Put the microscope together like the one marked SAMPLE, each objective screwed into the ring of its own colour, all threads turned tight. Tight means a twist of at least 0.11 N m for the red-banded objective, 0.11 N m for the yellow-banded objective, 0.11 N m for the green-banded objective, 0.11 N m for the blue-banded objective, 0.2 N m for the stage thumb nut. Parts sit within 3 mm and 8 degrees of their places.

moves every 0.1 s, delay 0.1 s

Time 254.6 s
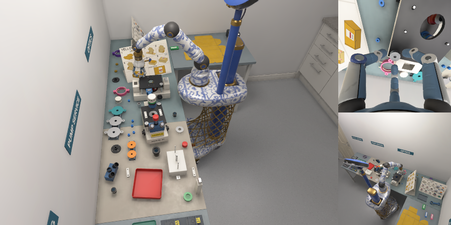C548 R442781599499600500510500400039t500472647i524514646m476514646e505672574

R500505499500442500500t500503500i498499500m502499500
R500507499500442500500t500505500i496498500m504498500
R500506501500445500500t500505500e502500520
R500503500500466500500t500505500i496498500m504498500e502500516
R500501500500488500500t500505500i496498500m504498500
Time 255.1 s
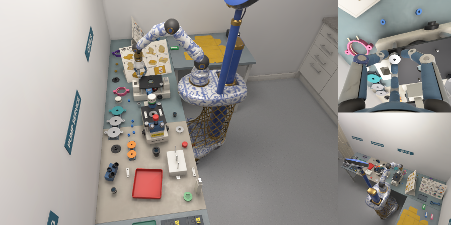C548 R442784599499600500586501450030t500478647i520512646m480512646e505672582

Rt500505500i496498500
Rt500505500i496498500m504498500
R501500500500505500500t500499500i496498500m504498500
R501500500500525500500t500504498i496497498m504497498
R501500500500546500500t500514493i485491491m515491491
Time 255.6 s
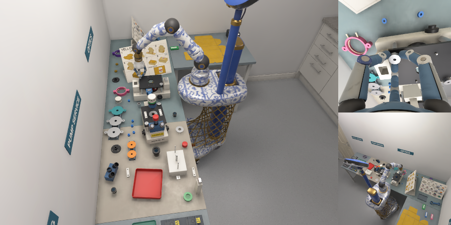C548 R442784598499600500579501439024t500480647i517509647m482511647e505672581

R500500500500556500500t500523488i476487484m524485483
R500500500500558500500t500524487i473487482m527483481
R500499500500558500500m526482481e496503481
R500499500500559500500m525480482
R499499500500559500500i473489483
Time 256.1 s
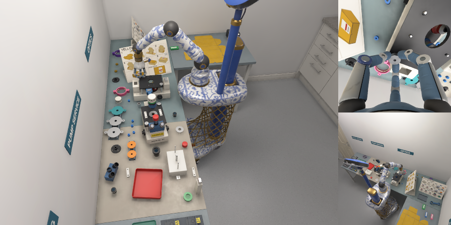C548 R442784598499600500483500401020t500483646i516507645m485512646e503673573

R499499500500557500500
R499499500500557500500m524479482
R499499501500558500500e496507481
R499499501500558500500
R499499501501558500500
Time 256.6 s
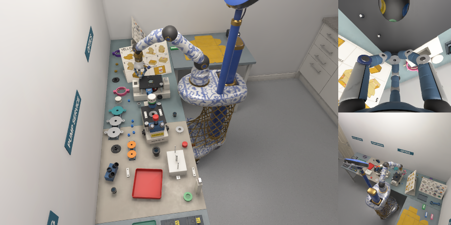C548 R442784598499600500405499469020t500483646i516507645m484511646e501677564

R499499502500558500500
R500499502500558501500i472490483m524479481
R500499502500559501500e496511481
R500499502500558500500
R500499502500558500500
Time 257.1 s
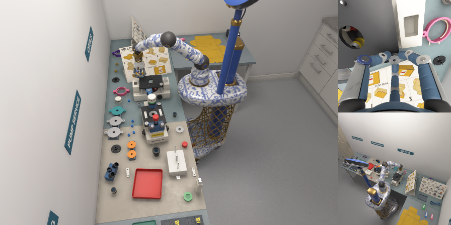C548 R442784598499600500429499570020t500483646i515508645m483511646e499682554

R501499503500558500500
R502499502500558500500e495514483
R502499502500558500500
R502499502500557500500
R502499501500558500500
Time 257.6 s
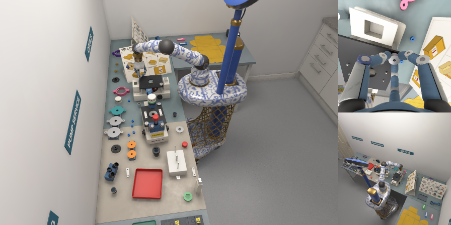C548 R442784598498600500529501596020t500483646i514508645m483510646e497689546

R502499501500558499500e495517485
R503499501500558499500
R502499500500558500500i475490484m525479481
R502499500500558500500e497516488
R502499499500558500500
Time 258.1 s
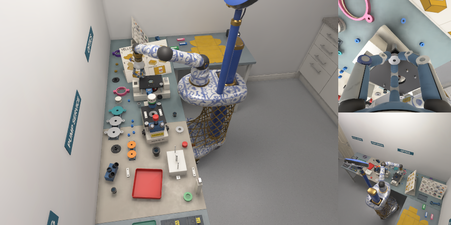C548 R442784598499600500598501518020t500483646i513510645m481508646e494698540

R502499499500558500500i476487484m528481480
R501499499499558500500i479482484m529486481e496516492
R500499499499554500500t500517491i484487489m524490487
R500499499500534500500t500506498i494495497m509496497
Rt500499500i499501500m499499500
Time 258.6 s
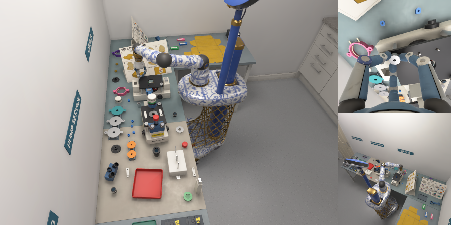C548 R442784598498600501573502432021t500483646i512513646m481506646e493705536

R500500499500502499500t500499500i500501500m498499500
Rt500499499i500501499m498500499
Rt500498499i500502499m498500499
Rt500494500i504503499m496503500
Rt500491500i509502500m496505501
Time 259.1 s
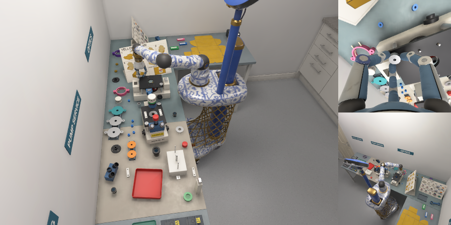C548 R442784598499600501572501430027t500480646i514515646m478506646e493705535

Rt500494501i509500501m498506501
Ri506499501
Ri503498501m501503500
hold
hold
R500496500499476500500m500501500
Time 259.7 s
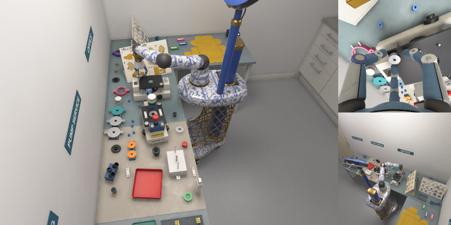C548 R442785598499600501572501430039t500473647i524514647m476513646e493705536

R500493500499451500500e504485506
R500492501500442500500e505483507
R500493500500442500500e505483508
R500495500500441500500e505483509
R501499500500442500500e505483510
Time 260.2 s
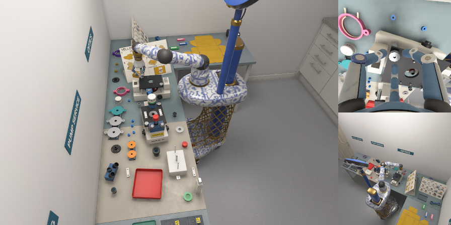C548 R442782598499600500600501503039t500473647i524514647m476514646e494698539

R500500500500441500500
R500499500500442501500
R500499500500442501500e505485512
R500500500500442500500
R500500500500441500500
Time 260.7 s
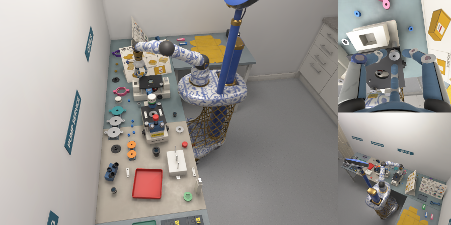C548 R442781598499600500544501590039t500473647i524514647m476514646e497689545

R500499501500441500500e505486515
R500499500500442500500
R500500500500442500500
R500500501500442500500
R500499500500442500500e505490515
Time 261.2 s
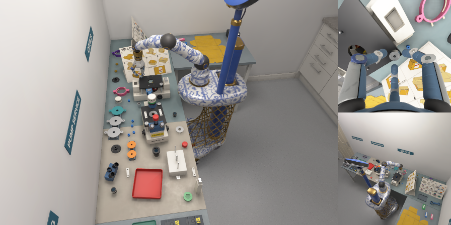C548 R442781598499600500431499572039t500473647i524514647m476514646e500680556

R500499500500442500500
R500500500500441500500
R500500500500442500500
R500500500500442500500e504493514
R500500500500442500500
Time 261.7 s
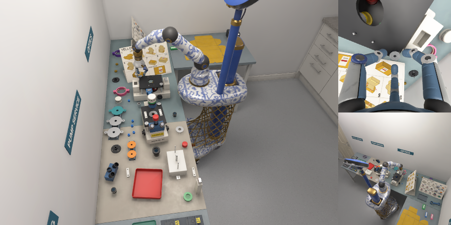C548 R442781598499600500404499471039t500473647i524514647m476514646e503675565

R500499500500442500500
R500499500500441500500
R500500500500442500500
R500500500500442500500e503496513
R500500500500441500500
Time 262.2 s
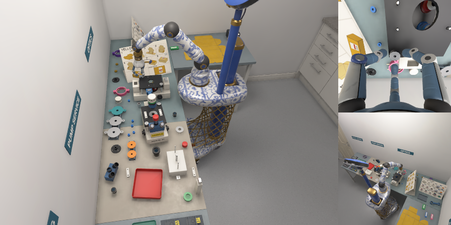C548 R442781598499600500482500402039t500473647i524514647m476514646e505672574

R501502500500442500500
R500505500500442500500t500503500i497498500m502499500
R500507500500442500500t500506500i495497500m504498500
R500507500500446500500
R501504500500467501500t500506500i495497500m504498500
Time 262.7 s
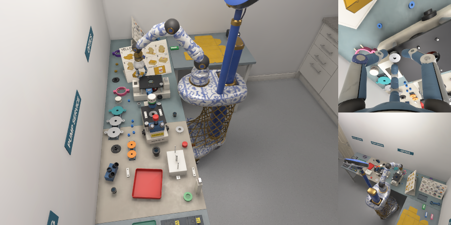C548 R442783598499600500572501431035t500475647i522513647m478513647e505672581

R500501500500488501500t500506500i495497500m504497500
R500499500500498500500t500506500i495497500m504497500
Rt500500499i495497500m504497500
Rt500505498i494497498m505497498
Rt500515493i484491490m516491491
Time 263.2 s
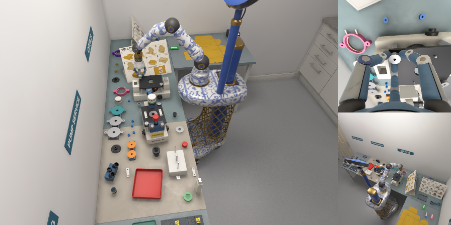C548 R442784598499600500590501456023t500480647i516509648m482510647e505672584

Rt500523488i474485482m525486483
R500500500500513500500t500525486i472484479m528484480
R501499500500537500500m527484481
R501499500500553500500
R500499500500557500500
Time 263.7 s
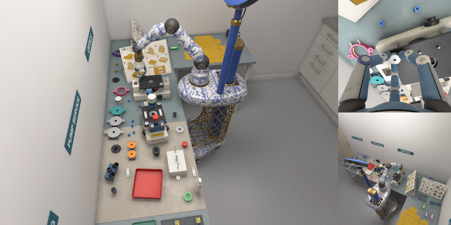C548 R442784599499600500569501427020t500483646i515509646m484510646e505672582

R500499500500559500500
R500499500500559500500
R500499500500558500500
R500499500500558500500
R500499500500559500500
